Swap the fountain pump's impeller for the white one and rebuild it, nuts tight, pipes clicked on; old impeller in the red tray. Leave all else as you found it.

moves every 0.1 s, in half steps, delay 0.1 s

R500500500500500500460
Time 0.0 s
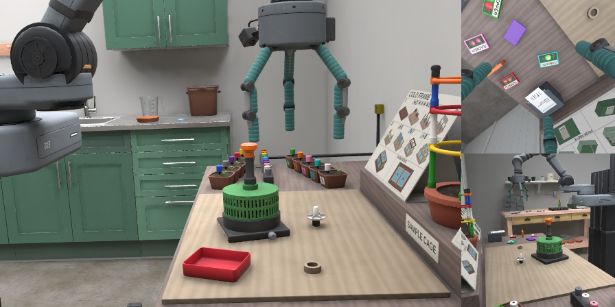C511 R528530434500600500502500600128e474435441

R495500502500492500460
R485500507500478500460
R474500514500468500460
R464500519500466500460
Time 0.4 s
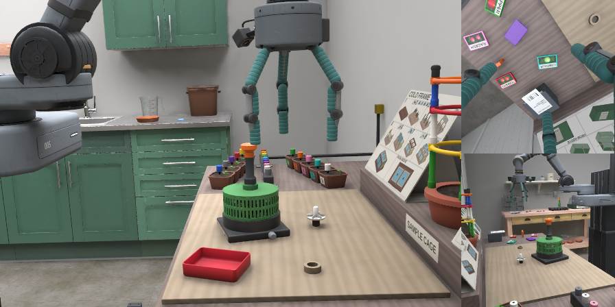C511 R526530436500600500491500600113e472435441

R453500524500468500460
R448498526500468500460
R446498527501468503463
R445500529501468503500
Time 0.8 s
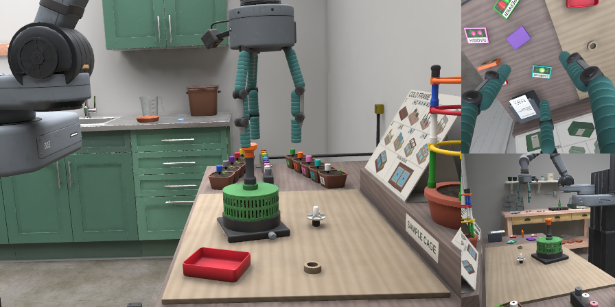C511 R516530441501600500467501594077e464430443

R450500527499468502500
R455500524499468502500
R464500519501468503500
R474500512502468501500
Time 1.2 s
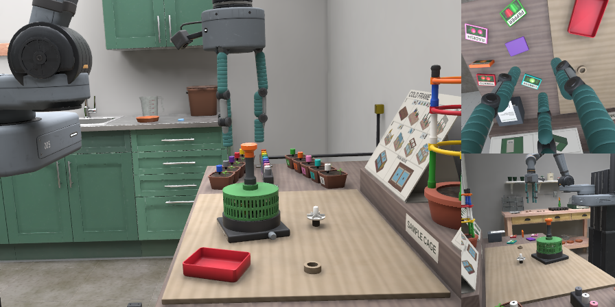C511 R505530447500600499445501583054e455427444

R487500506502476501500
R495500502
R499502502499498502500
hold
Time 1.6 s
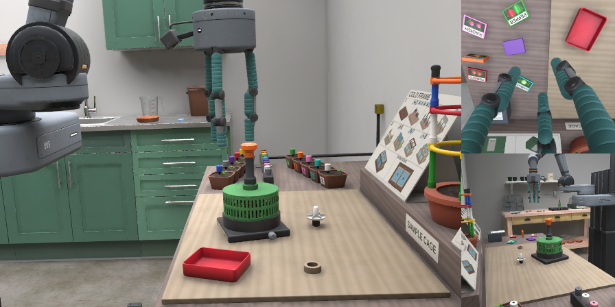C511 R503530448500600500434500575054e452426444

R500500500
B500503500
B500510500
B500520500
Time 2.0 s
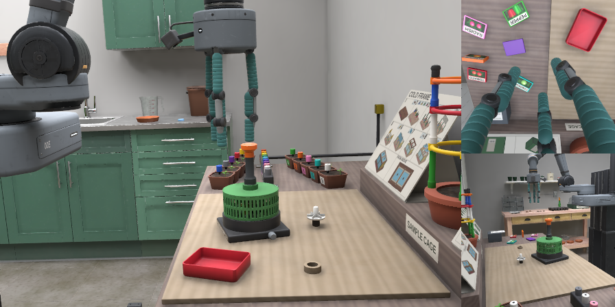C511 R503530448500600500433500575054e453427445

B500531500
B500540500
B500548500
B500554500
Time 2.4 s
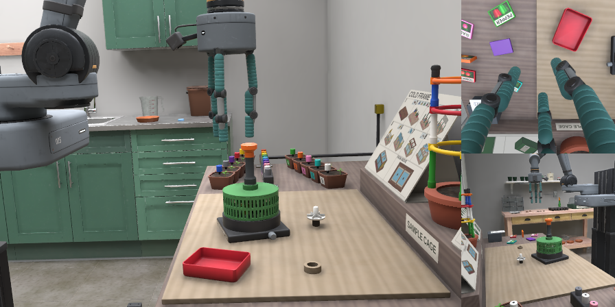C511 R503530463500600500433500575054e453427457

B499560499
B499564499
B500567500
B500568500
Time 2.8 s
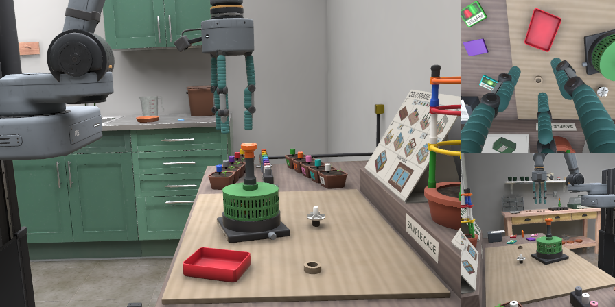C511 R503530489500600500434500575054e453427482

B500567500
B500565499
B499561499
B499556500
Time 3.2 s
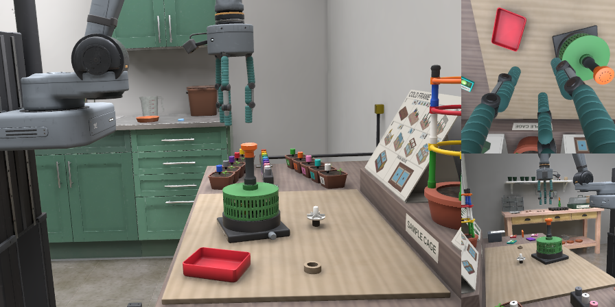C511 R504530519500600500434500575054e454427512

B500549500
B500541500
B500532500
B500523500
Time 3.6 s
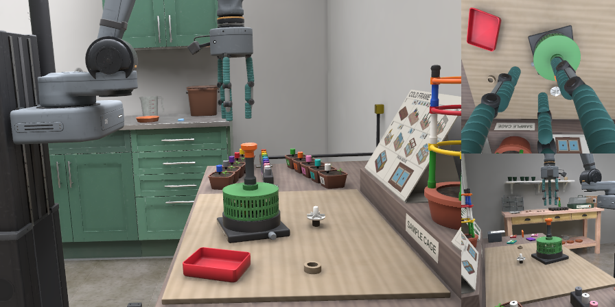C511 R505530539500600499434500575054e454427534

B500514500
hold
hold
hold
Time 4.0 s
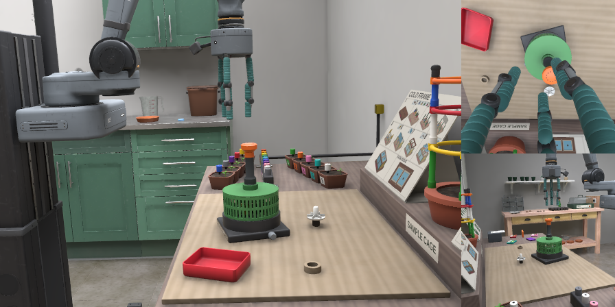C511 R505530544500600499434500575054e454427541

hold
hold
hold
hold
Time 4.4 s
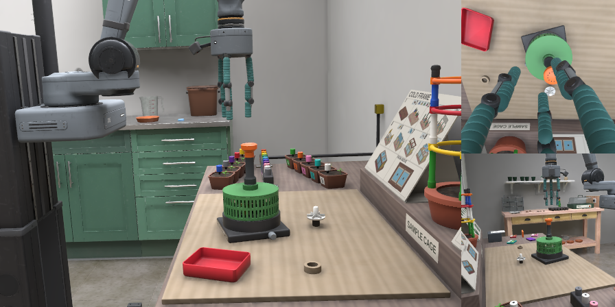C511 R505530544500600500434500575054e454427540

hold
R509512510500514500500
R520524520500526500500
R530538528500530500500
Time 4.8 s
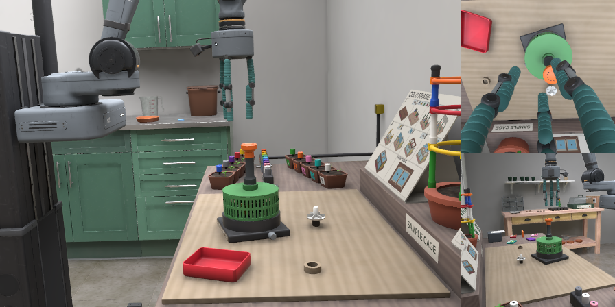C511 R506532545500600500439500579054e456427541

R533546531501528498500
R527544527501518498500
R517532517
R508516507
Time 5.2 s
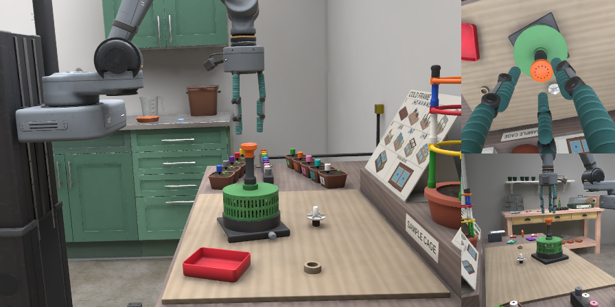C511 R512541551500600500453500588054e466430545

hold
R500498500
hold
R502504501500502500500
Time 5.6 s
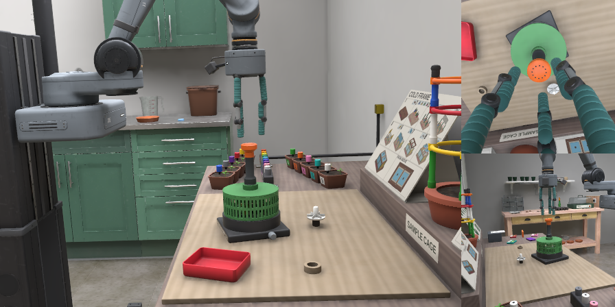C511 R513542551500600500453500588054e468431546

R502524501
R501546503
R501564503
R500576500
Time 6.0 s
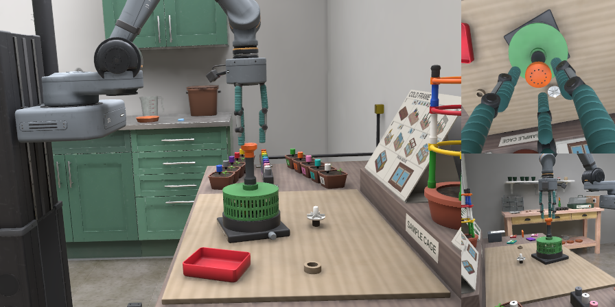C511 R513549552500600500454500589054e471433547

R500582500
R500580500
R500566500
R500548500
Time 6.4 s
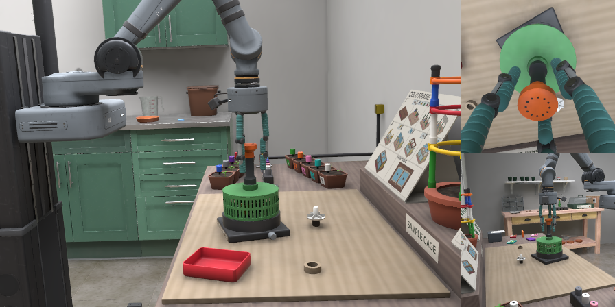C511 R513567552500600500454500589054e483441548

R500526500
hold
hold
hold
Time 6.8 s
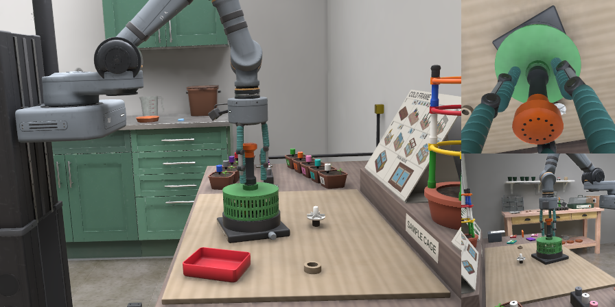C511 R513572552500600500454500589054e488445549

R500504500
R501506498500500500469
R500506500
hold
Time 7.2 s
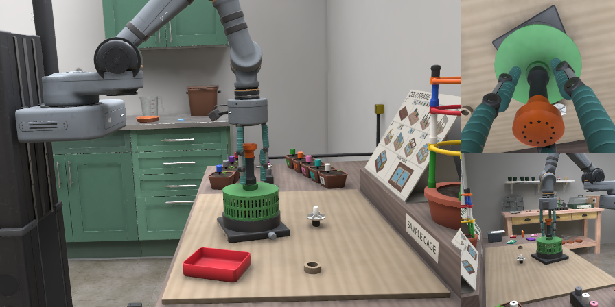C511 R513572552500600500454500589050e488445549

hold
R500500500
hold
hold
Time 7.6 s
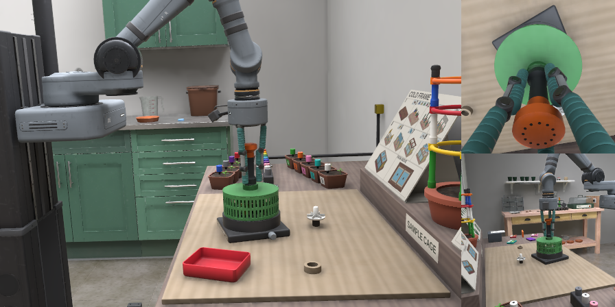C511 R513573552500600500454500589030e488445549

R500490500500500500491
R500480500
R500470500
R503466499
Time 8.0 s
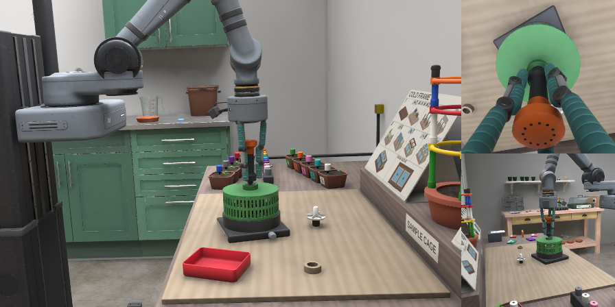C511 R513570552500600500453500588029e487444549

R512466496
R525470490
R550486480
R575504469
